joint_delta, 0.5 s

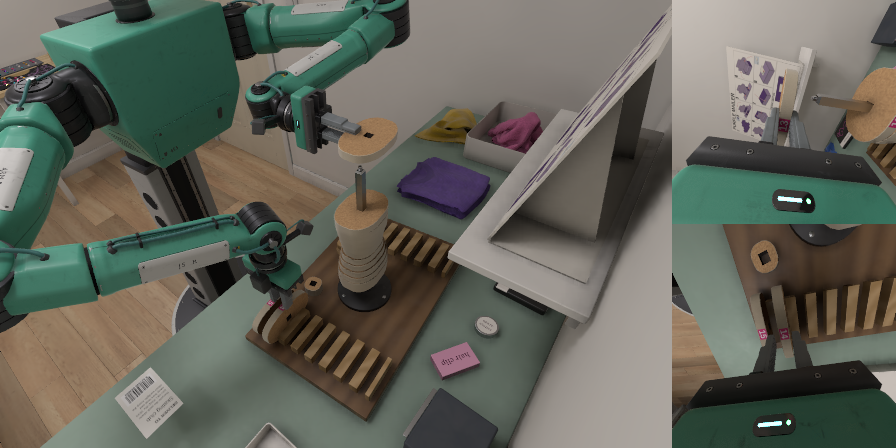R joints 83 43 -102 110 79 -76 -21, 526 -185 121, 0 0 -100, 100 0 0, 24. L joints 96 21 -101 126 4 -103 11, 589 17 420, 100 -1 -5, -5 0 -100, 15. Torso joints 705. Base. Camera 931 -480 776, -46 57 -69, 82 57 -7

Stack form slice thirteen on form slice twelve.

R501500500501499499501500 L480450473462455483514493 T499 B500500500
